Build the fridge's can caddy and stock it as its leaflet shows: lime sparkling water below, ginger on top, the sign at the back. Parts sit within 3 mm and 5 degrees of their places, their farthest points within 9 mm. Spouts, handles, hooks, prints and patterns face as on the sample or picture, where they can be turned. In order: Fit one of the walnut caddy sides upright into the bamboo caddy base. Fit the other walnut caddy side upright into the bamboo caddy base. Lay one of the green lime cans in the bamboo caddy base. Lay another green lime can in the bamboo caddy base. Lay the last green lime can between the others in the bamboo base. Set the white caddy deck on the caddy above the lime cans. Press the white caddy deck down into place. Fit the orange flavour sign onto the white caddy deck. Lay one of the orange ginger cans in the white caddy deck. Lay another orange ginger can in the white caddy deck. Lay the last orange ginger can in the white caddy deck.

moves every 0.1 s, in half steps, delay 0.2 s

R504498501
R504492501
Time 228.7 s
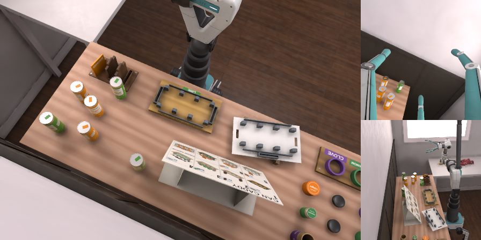C569 R419627408458507409410507542175t500404700i583548700m417548700e411699491

R505482503e501498489
R505466505e500484485
R507450504e502470483
R507438502e501456487
R504428501e500444494
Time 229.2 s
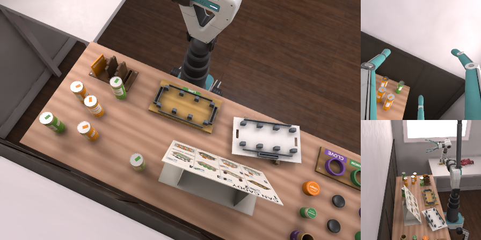C569 R420624409458507409410507542175t500404700i583548700m417548700e411694490

R504432501e502450493
R504436499e504456493
R504440499e504460493
R504440499e504458493
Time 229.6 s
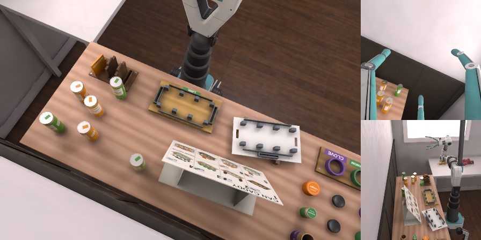C569 R420612409458507409410507542175t500404700i583548700m417548700e410683490

R504440499e504460493
R504444499e506462490
R504444499e506464490
R504444499e505464488
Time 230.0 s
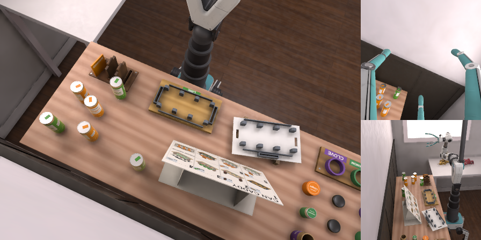C569 R420602409458507409410507542175t500404700i583548700m417548700e410673489

R504448499e507468486
R504458499e508480482
Re508492483
R502488500
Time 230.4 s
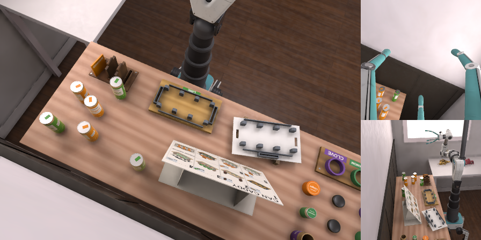C569 R420593409458507409410507542175t500404700i583548700m417548700e411665488

hold
hold
hold
hold
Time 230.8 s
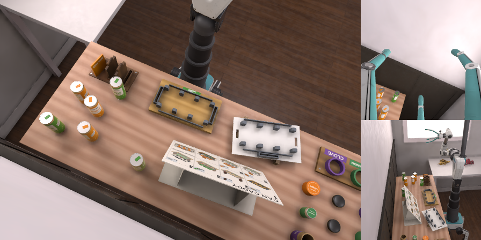C569 R419592408458507409410507542175t500404700i583548700m417548700e411664487

hold
R506498499
R507500494500498498500
R509502487501496496500e500512485
R509506479502496493500e497512480
R511510470504494491500e496510474
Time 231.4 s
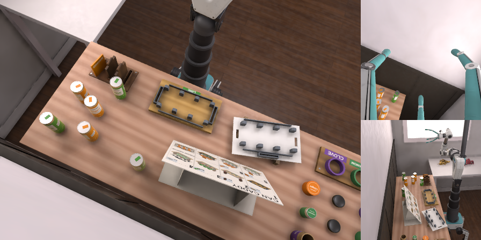C569 R420592408459507409409507542175t500404700i583548700m417548700e411664487

R515514463503492487500e497512470
R520518458504490484500e496514466
R523520451506488482500e495512462
R527524444508488482500e493510456
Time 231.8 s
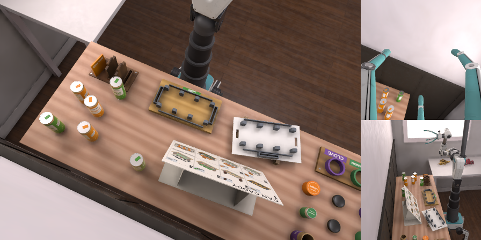C569 R421595403463512408408512538175t500404700i583548700m417548700e410664483

R534528438507486480500e496508451
R541530434509484479500e495508446
R546532431511484479500e494506442
R552536427513484478500e496500441
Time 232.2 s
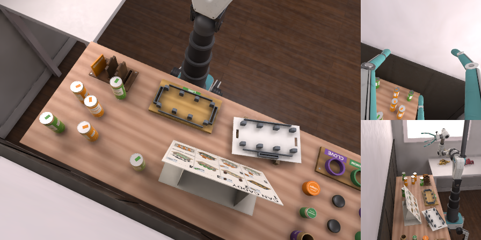C569 R427601391473521406408523531175t500404700i583548700m417548700e408663476

R560538425517484477500e492498436
R566542426519484477500e494496434
R572544426519484479500e496492433
R577548429522486480500e496490435
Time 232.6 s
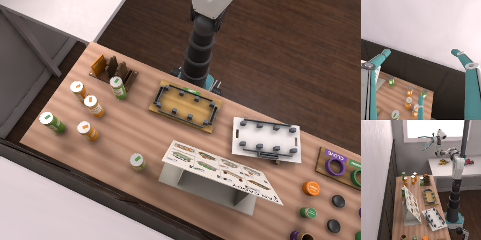C569 R436608380484531406409532526175t500404700i583548700m417548700e406661465

R580550432524488482500e496484435
R583554438525488483500e501480438
R584558442528490487500e499478438
R584562448528492489500e500472444
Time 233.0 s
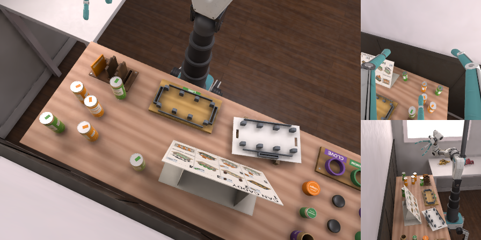C569 R449618367496544410411540523175t500404700i583548700m417548700e405656452

R579564455529494493500e501466448
R577566462530496495500e501464454
R571568470530500497500e500460459
R564568478529502499500e501458463
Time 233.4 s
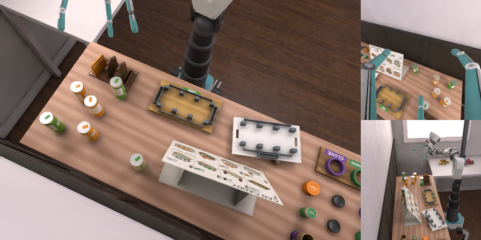C569 R463630359503559419413541527175t500404700i583548700m417548700e405650440

R556570484528504503500e502456467
R547570488528506505500e499456471
R539568492526508506500e503454472
R530566497525508508500e504456476
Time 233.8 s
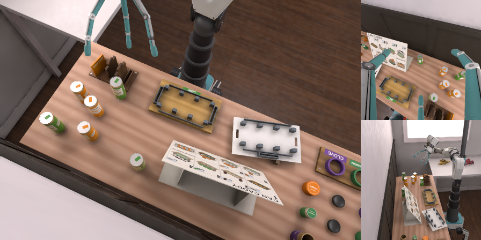C569 R473644355502572431413535535175t500404700i583548700m417548700e406641431

R521562503523510509500e505458480
R514558505521510511500e502458485
R508552506517512512500e503458487
R504548507516512513500e501460489
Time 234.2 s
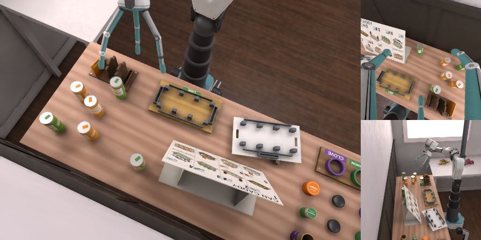C569 R478656355494582443414525544175t500404700i583548700m417548700e408633425

R500542508513512511500e500466494
R496536509513510509500e503470497
R494530510511508510500e498478500
R494524508508508508500e500482500
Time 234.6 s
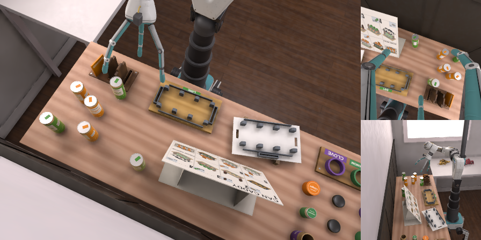C569 R477666357484586452416514553175t500404700i583548700m417548700e409626422

R496518507506506507500e497484503
R497512505505506505500e499488502
R499506504e498490507
Re496496509
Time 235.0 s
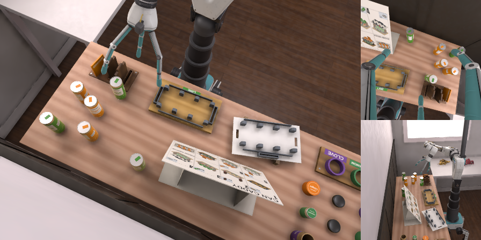C569 R475670359479587456418508556175t500404700i583548700m417548700e410623421

hold
hold
R504498501
hold
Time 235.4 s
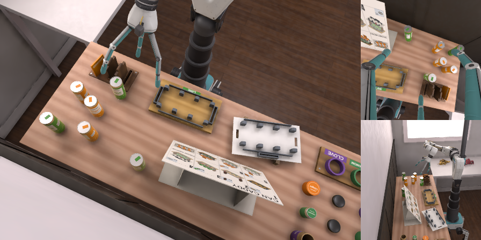C569 R474671359477588457418507557175t500404700i583548700m417548700e410622421

hold
hold
hold
R507496502
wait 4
R492504510t500505500i496498500m504498500e487496530
R476512520t500510500i491495500m509495500e476488560
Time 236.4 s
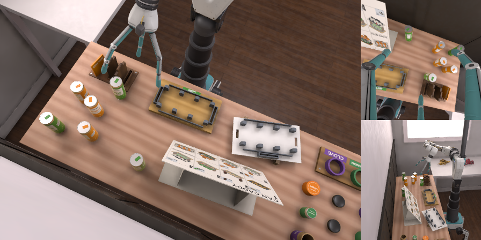C569 R475670359477588457418507557175t500404700i583548700m417548700e410622420

R456524538t500512500i490494500m510494500e467496591
R439532552502502500500t500511500i491495500m509495500
R423540563504502499500t500511500i491495500m509495500
R414544567506504499500t500511500i491495500m509495500
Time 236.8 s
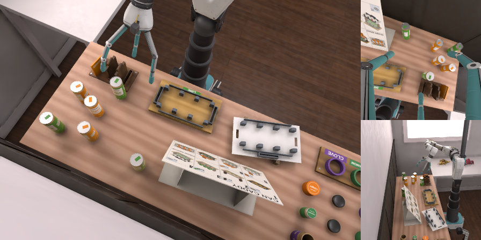C569 R468674364477588458419507558152t500418700i571541700m429541700e405621432

R411548572508504498500t500511500i491495500m509495500
R411546572508506498500t500511500i491494500m509494500
R411548572508506500500t500511500i490494500m509494500
R410548570508506500500t500511500i490494500m510494500
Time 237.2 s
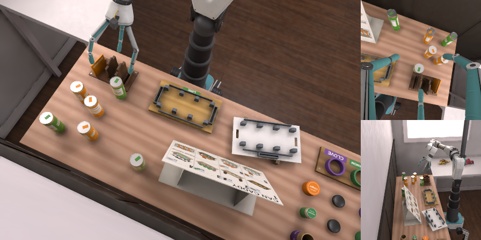C569 R452683377478589461420506560124t500433700i560534700m440534700e400627460

R410548570t500511500i490495500m510495500
R408546570506504499500t500511500i490495500m510495500
R409546572506506499500t500512500i490494500m510494500
R409546572508506498500t500512500i490494500m510494500
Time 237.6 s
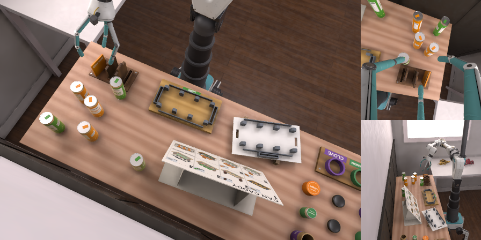C569 R434693391477591466422504563091t500450700i545526700m455526700e404628487

R411548572508506498500t500512500i490494500m510494500
R408548570508504500500t500512500i489494500m510494500
R408546570506504500500t500505500i490494500m510494500
R410546570506504500500t500504500i495497500m505497500e550484582
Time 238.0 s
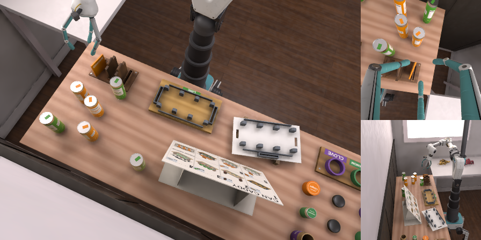C569 R419700402477593471424502565063t500464700i534519700m466520700e412626508

R418542566504504499500t500503499i498499499m502499499
R430536557t500508498i493496498m506497498
R447528544502502500500t500501500i499499500m502499500
R463520532t500498501m500500501
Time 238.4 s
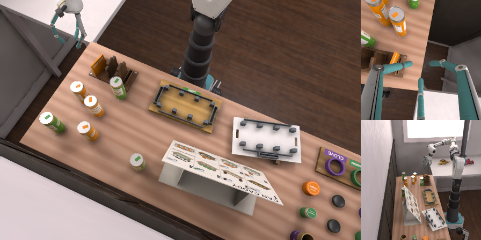C569 R404708413477594474425501566049t500470699i527515699m473516699e420623520

R480510517
Ri501501500
hold
hold
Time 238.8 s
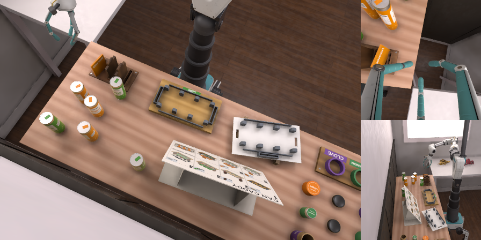C569 R399711418477594474426500567050t500469700i527516699m473516700e422622522

hold
hold
hold
R503496497
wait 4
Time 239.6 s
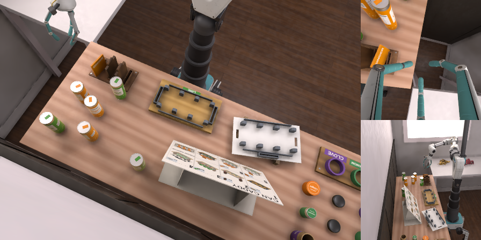C569 R399711417477594474426500567050t500469700i527516699m473516700e422622522

B498503504
B490510514
B480521529
B470531543
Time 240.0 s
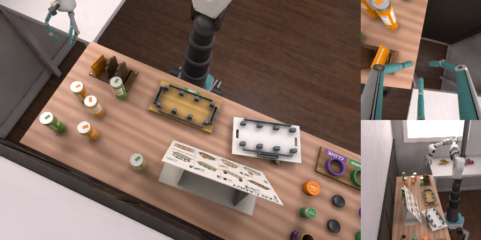C569 R400712416478594474424501565050t500469700i527516699m473516700e423622521

B463538553
B460541558
B460540557
B463536552
